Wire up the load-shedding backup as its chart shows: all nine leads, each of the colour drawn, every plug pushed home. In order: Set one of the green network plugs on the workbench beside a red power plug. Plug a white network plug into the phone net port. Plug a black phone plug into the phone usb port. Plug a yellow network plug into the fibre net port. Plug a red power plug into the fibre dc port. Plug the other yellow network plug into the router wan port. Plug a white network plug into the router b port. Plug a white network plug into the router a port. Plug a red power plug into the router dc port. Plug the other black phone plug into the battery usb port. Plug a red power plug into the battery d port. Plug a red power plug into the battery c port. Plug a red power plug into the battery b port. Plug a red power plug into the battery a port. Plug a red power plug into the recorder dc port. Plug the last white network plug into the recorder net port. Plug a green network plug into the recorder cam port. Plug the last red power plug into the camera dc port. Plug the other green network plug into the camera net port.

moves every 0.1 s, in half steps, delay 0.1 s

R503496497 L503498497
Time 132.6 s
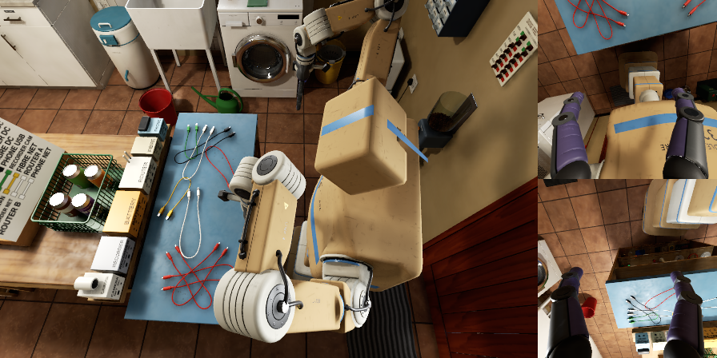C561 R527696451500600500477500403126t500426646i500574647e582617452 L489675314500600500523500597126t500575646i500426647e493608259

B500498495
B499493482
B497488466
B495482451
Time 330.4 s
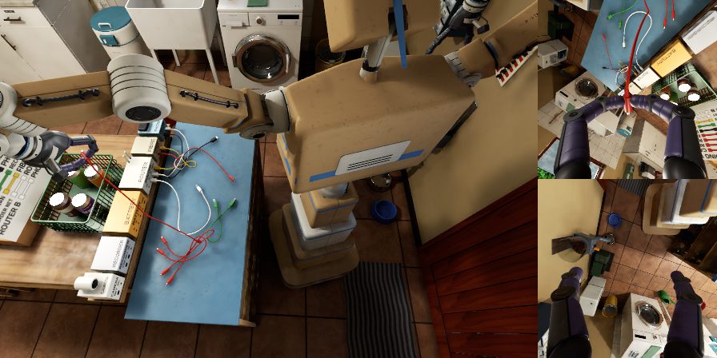C561 R650662462500600500403500476126t500426646i500574647e676585414 L386639344512591539425534443005t500511630i500489630e443584341

R504482498e505478504 L503480500e500474497
Le501490498
hold
hold
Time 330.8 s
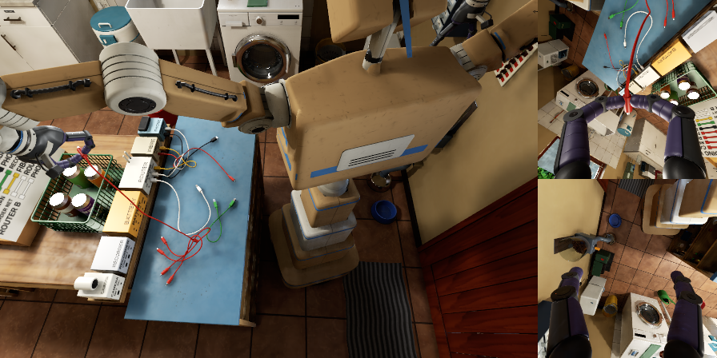C561 R650659462500600500403500476126t500426646i500574647e677580414 L386636344512591539425534443005t500511630i500489630e443579341

hold
hold
hold
L518492489498510496500
L537488479497522492500
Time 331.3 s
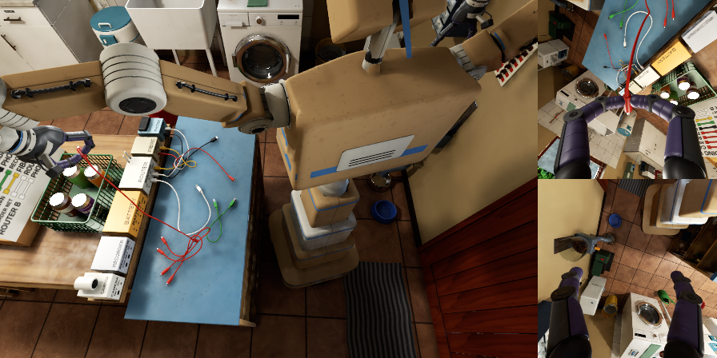C561 R650659462500600500403500476126t500426646i500574647e677581414 L386636344512591539425534443005t500511630i500489630e443579341

L562482469492538488500
L580478461488550484500
R503498500 L577474461488548484500t500492496i500513492
L570476466488544487500t500491495i500515490e498478562
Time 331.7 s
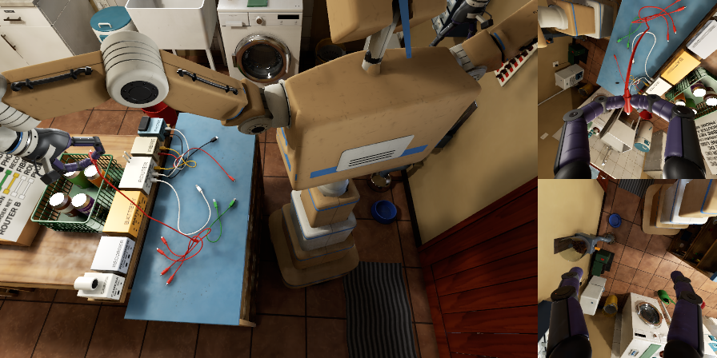C561 R650659462500600500403500476126t500426646i500574647e677581414 L398634338528592529416537462005t500511630i500489630e445576345

L563478468488540487500t500489493i500517488e484486587
L566472467485540487500t500487492i500520486e474498602
L571462464484546488500t500486491i500522484e472510611
L570456466482546490500e474518602
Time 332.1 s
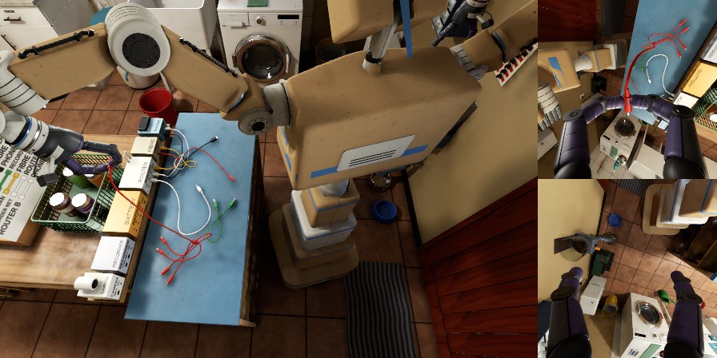C561 R650659462500600500403500476126t500426646i500574647e677580414 L412629330542590511411543484005t500511630i500489630e443572361

L555460471485534492500e479520572
L537472479490522494500e484518542
L519488487e489512522
hold
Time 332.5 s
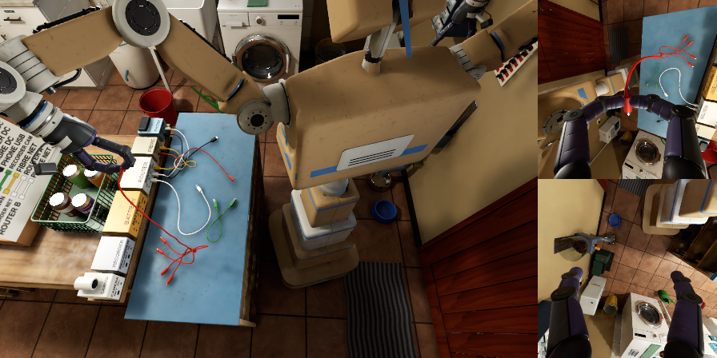C561 R650659462500600500403500476126t500426646i500574647e677581414 L423622324545589491411546503005t500511630i500489630e440575376

hold
hold
hold
hold
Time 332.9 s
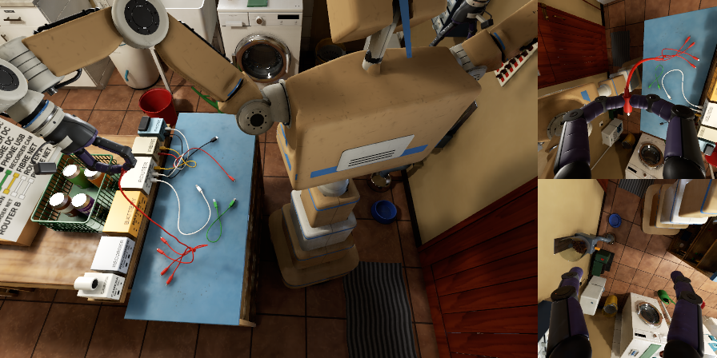C561 R650659462500600500403500476126t500426646i500574647e677580414 L424622324547588490412547503005t500511630i500489630e439576377

L503496497
hold
hold
hold
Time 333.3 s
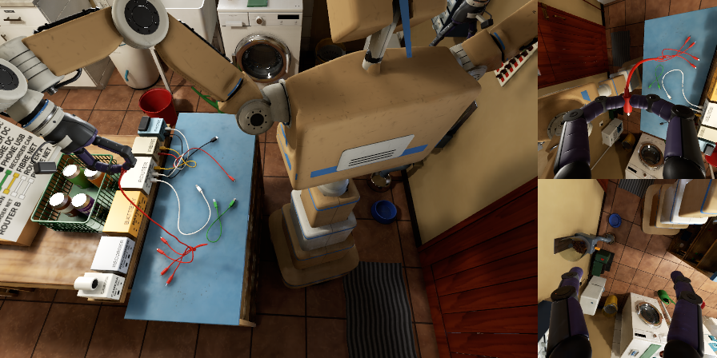C561 R650659462500600500403500476126t500426646i500574647e677580414 L424621324547588490412547503005t500511630i500489630e439576377

L505500497498500499500
L512510495494500495500
L521524494489498491500
L531540492485494484500
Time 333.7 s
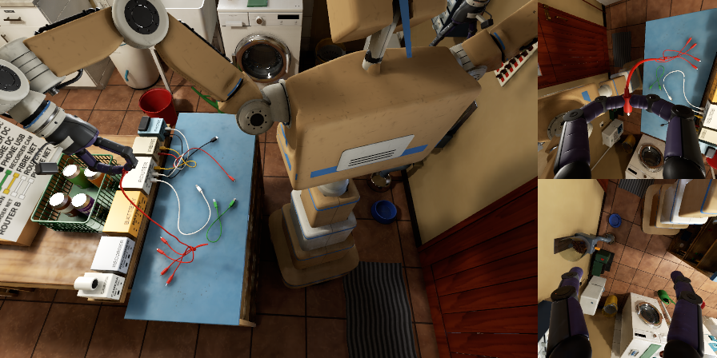C561 R650659462500600500403500476126t500426646i500574647e677580414 L425623324548587488413549502005t500511630i500489630e439576378

L540552490480492480500
L546558490479490479500
L546556490479490479500
L546552490482490479500
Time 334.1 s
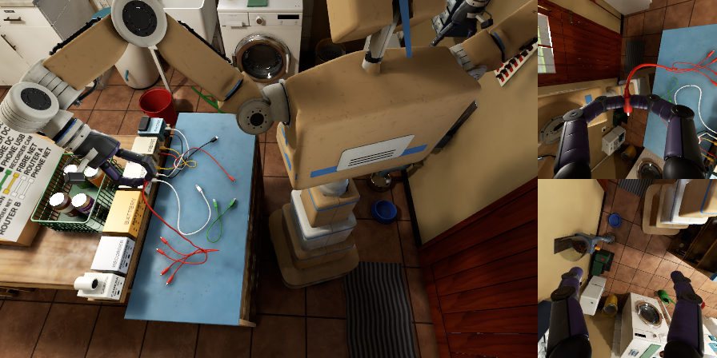C561 R650659462500600500403500476126t500426646i500574647e677580414 L433633322560577480420559490005t500511630i500489630e438577378

L545552491484490478500
L541548493490492481500
L539544495495494482500t500488492i500521484
L541540496499494483500
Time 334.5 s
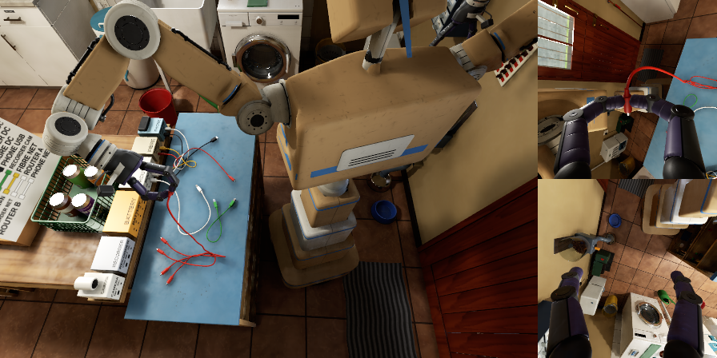C561 R650659462500600500403500476126t500426646i500574647e677580414 L442644321573565477431569478005t500511630i500489630e436579374

L541540496500494484500t500489493i500520486e485514460
L538538496500494484500t500488493i500520485
L538538496502494483500t500491495i500516489
L538536496502494483500t500495497i500511493
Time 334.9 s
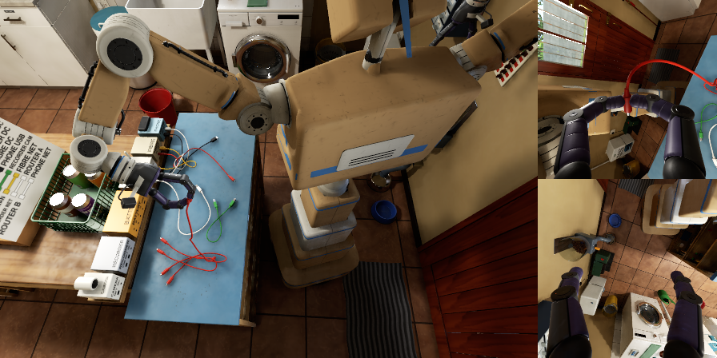C561 R650659462500600500403500476126t500426646i500574647e677580414 L451653320581554480442577474005t500511630i500489630e432582366

L538536496502494483500
L534532498501496487500
L527524497501498490500
L515514498501498493500
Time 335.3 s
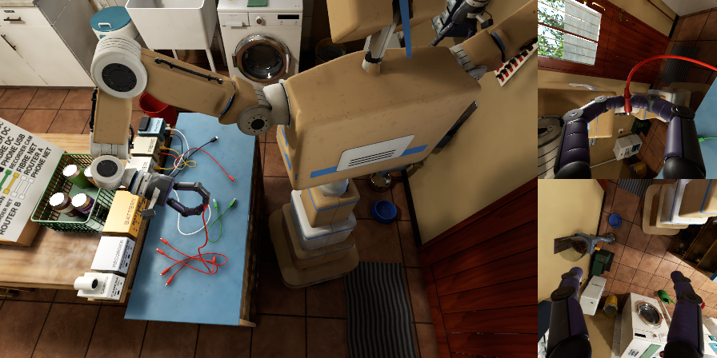C561 R650659462500600500403500476126t500426646i500574647e677580414 L458661320588544484453584473005t500511630i500489630e428588360

hold
L503498500
hold
hold
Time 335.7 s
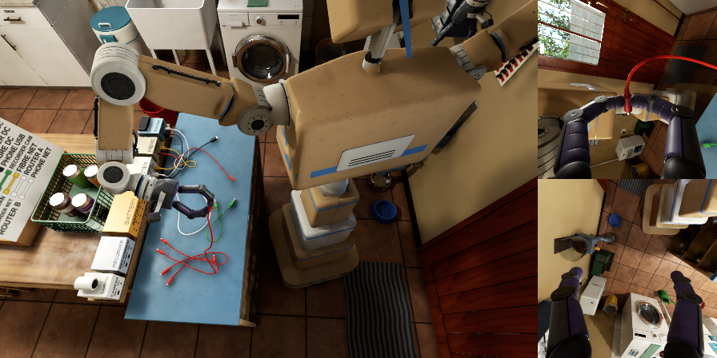C561 R650659462500600500403500476126t500426646i500574647e677580414 L460663320590541485456586473005t500511630i500489630e427590359

hold
hold
hold
hold
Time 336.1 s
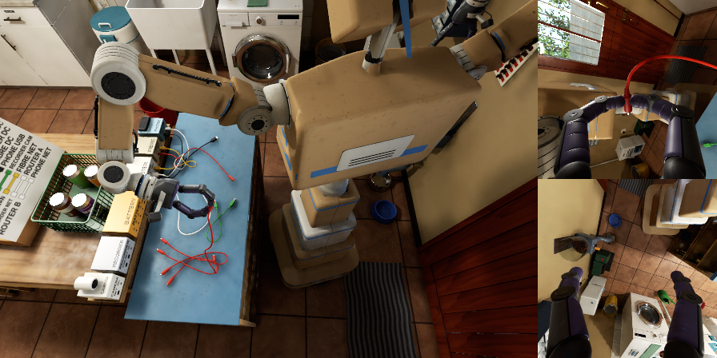C561 R650659462500600500403500476126t500426646i500574647e677580414 L460663320590541485456586473005t500511630i500489630e427590359

L493484499499496502500
L483466498495492503500
L472448499492488503500
L463436502490484502500
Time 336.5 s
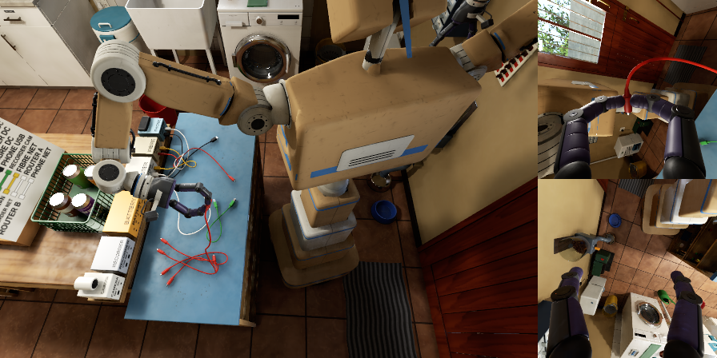C561 R650659462500600500403500476126t500426646i500574647e677580414 L458660320590542487456585470005t500511630i500489630e427590362

L457434510489482501500t500494497i500512492
L455444521487480502500t500492496i500514490
L456466544487482502500t500491494i500516488
L465490565490484502500t500489493i500518486e497534561
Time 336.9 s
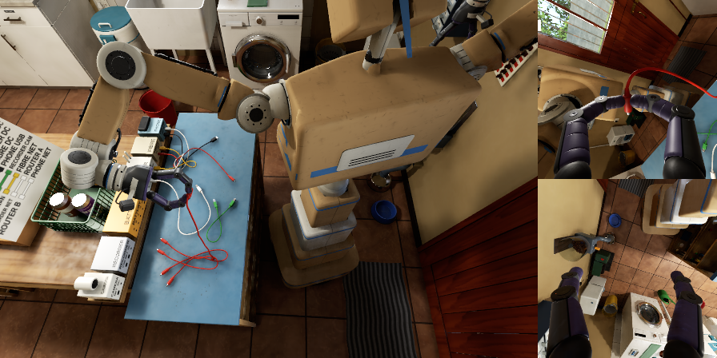C561 R650659462500600500403500476126t500426646i500574647e677581414 L449647323590544494458580458005t500511630i500489630e421602377

L467502574493484505500t500488493i500520485e512498547
L468508576495482509500t500487492i500522483e519472530
L466516572497482516500e523448504
L464524572499482523500e527432481
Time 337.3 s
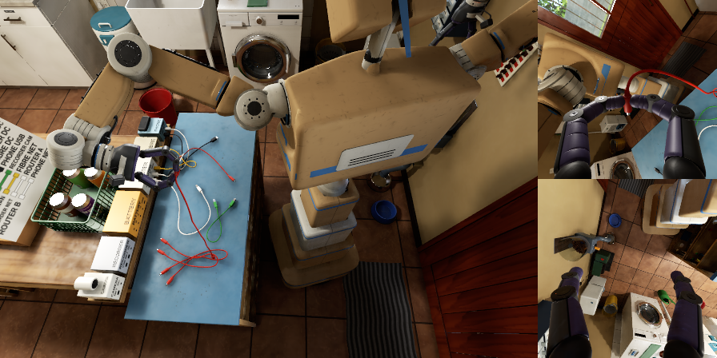C561 R650659462500600500403500476126t500426646i500574647e677581414 L440647338589547501461576448005t500511630i500489630e422603388

L462528568499482523500e526434464
L464530562497484521500e521448455
L468532555498486517500e511466448
L471536549498488511500e502482443
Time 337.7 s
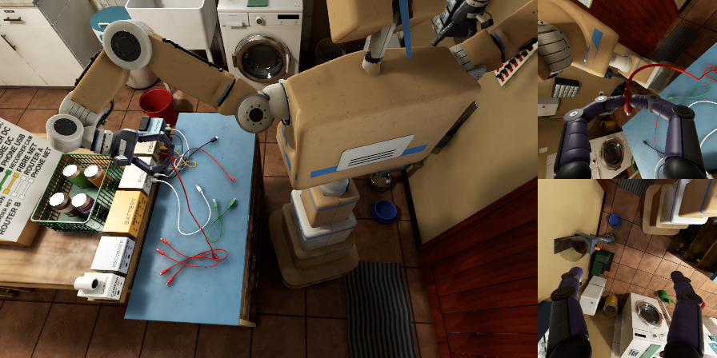C561 R650659462500600500403500476126t500426646i500574647e677581414 L432654353580559509456569442005t500511629i500489630e427591382

L473542543499488507500e493500444
L475542537499488507500e491510447
L475542537499490507500e490516448
L475542537500490506500e487520451
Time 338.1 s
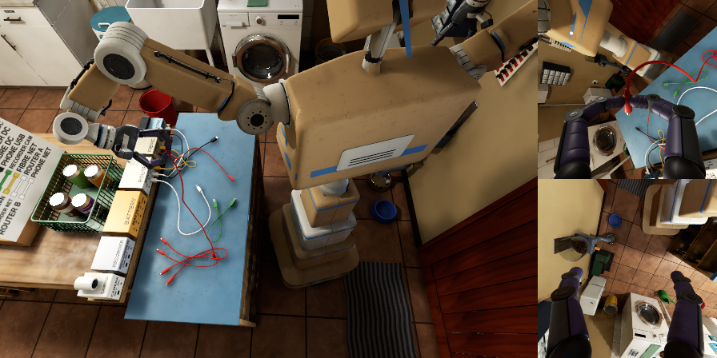C561 R650659462500600500403500476126t500426646i500574647e677581414 L426663363575564515457565437005t500511630i500489630e426590371

L477542538499490504500e487526457
L478540537499490504500e488528465
L481534531499492504500e489526477
L486524522499494504500e489522485
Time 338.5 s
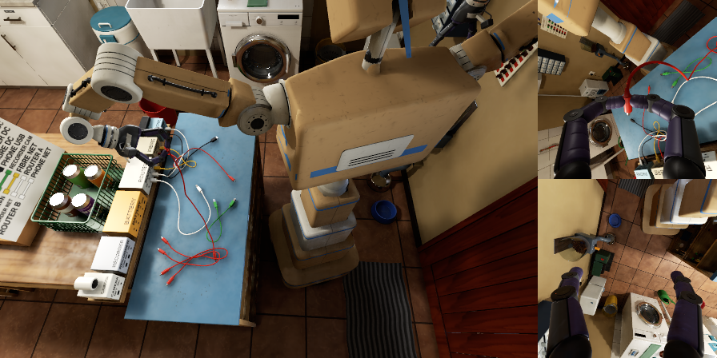C561 R650659462500600500403500476126t500426646i500574647e677581414 L420672372572566519460563434005t500511630i500489630e423596363

L492512512e494514492
Lt500488493i500520485e500506494
Lt500492495i500515489
Lt500495498i500511493
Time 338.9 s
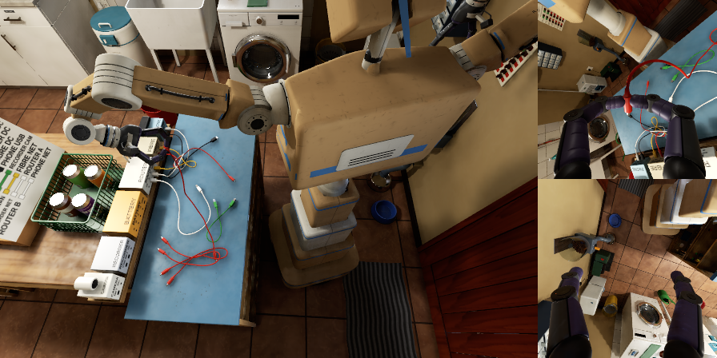C561 R650659462500600500403500476126t500426646i500574647e677581414 L418676376571567520460562432005t500511630i500489630e422599362

hold
hold
L503496497t500494497
hold
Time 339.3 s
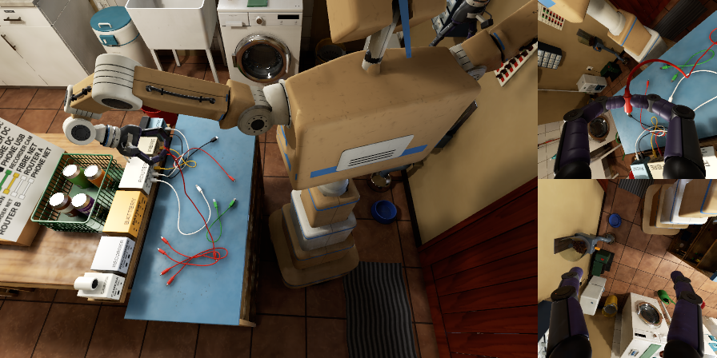C561 R650659462500600500403500476126t500426646i500574647e677581414 L418676375571568521460562432005t500512630i500490630e422599361

hold
hold
hold
L508486485499498502500
L509474471496496502500
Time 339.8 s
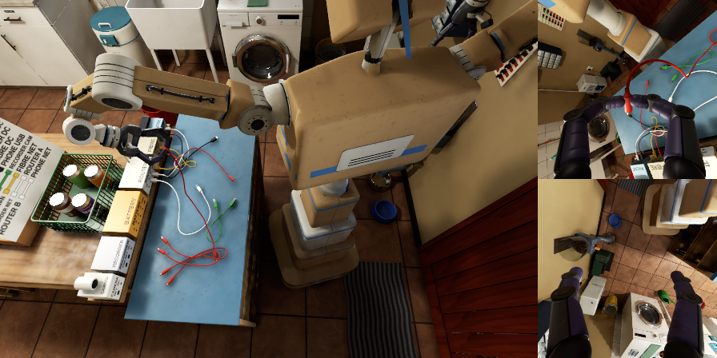C561 R650659462500600500403500476126t500426646i500574647e677581414 L418676375571568521460562432005t500512630i500490630e422598362

L514460454493496502500
L519446439490494502500
L521438431487494502500t500493496i500512492
L521436428486494501500t500492495i500514490
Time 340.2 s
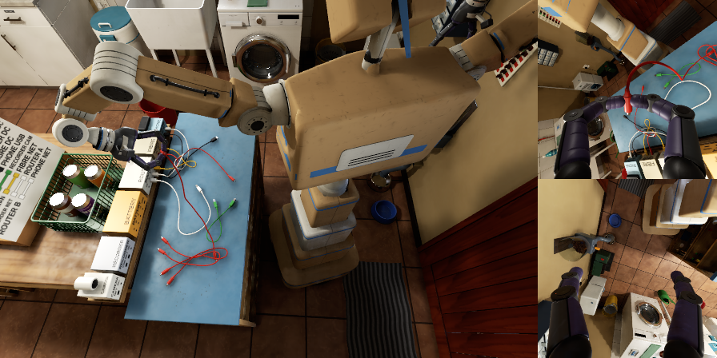C561 R650659462500600500403500476126t500426646i500574647e677581414 L420667364568570520462557427005t500512630i500490630e426591360

L519434426487494499500t500490494i500516489
L521434425486494498500t500489493i500518487
L521436425486494498500t500488492i500520485
L520434422486494498500t500486491i500522483
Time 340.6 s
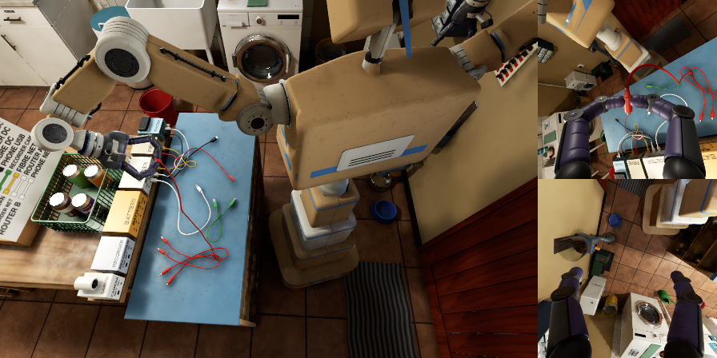C561 R650659462500600500403500476126t500426646i500574647e677581414 L424654349567572516466550420005t500511630i500490630e431583366

L516434424487494499500
L508436433487494502500
L477450466492494509500
L443466501498494517500
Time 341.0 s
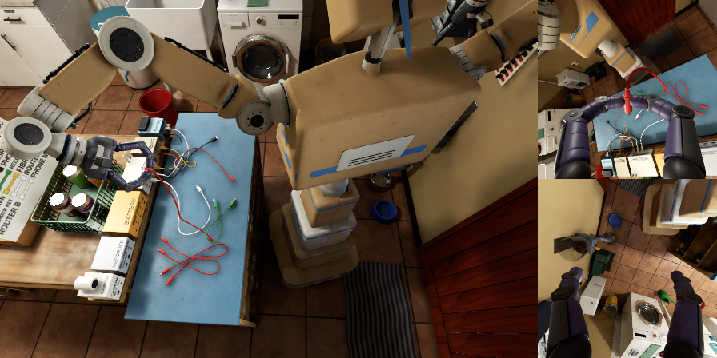C561 R650659462500600500403500476126t500426646i500574647e677581414 L426640335565575514470542414005t500511630i500489630e432583371

L425482528503492521500e499500477
L422492538504492522500e505494470
L422494541504492525500e505494470
L423492542504490525500e500502476
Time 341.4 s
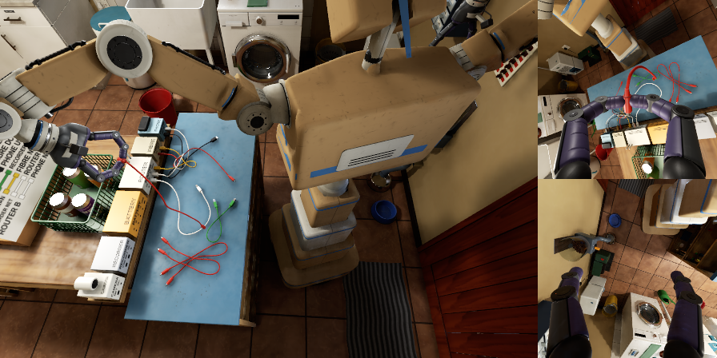C561 R650659462500600500403500476126t500426646i500574647e677581414 L409637341552584517468538413005t500511630i500489630e431583367

L422492543503490527500e496506478
L421494542502490528500e497506479
L423494542503488527500e497508482
L428492540502488525500e495508485
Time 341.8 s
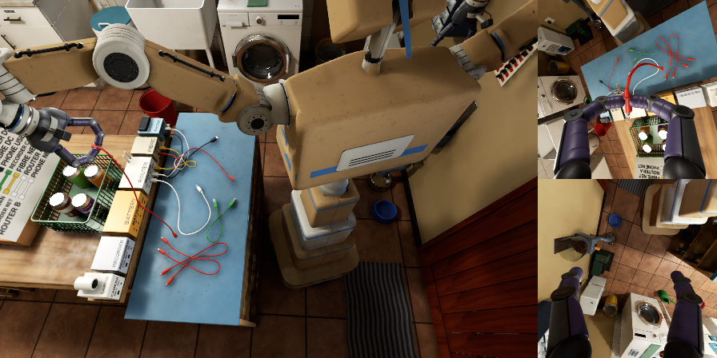C561 R650659462500600500403500476126t500426646i500574647e677581414 L392636350535591521467533411005t500511629i500489630e431584363

L444494531500490521500e495508493
L460494521500492516500e495506496
L481496510502496510500
L495496503t500488493i500520485
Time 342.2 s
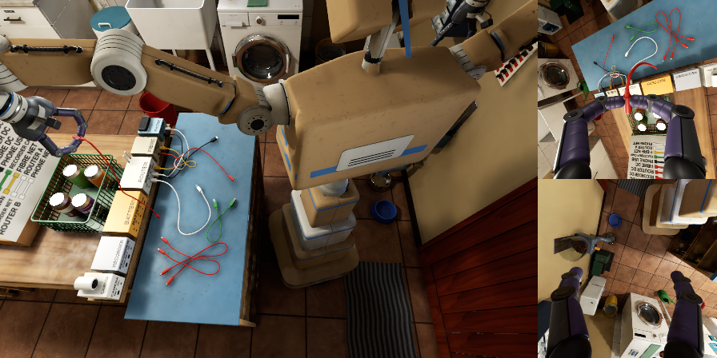C561 R650658462500600500403500476126t500426646i500574647e677581414 L380636356523595522469528409005t500511629i500489630e429587362

Lt500492495i500515489
Lt500495498i500511493
hold
hold
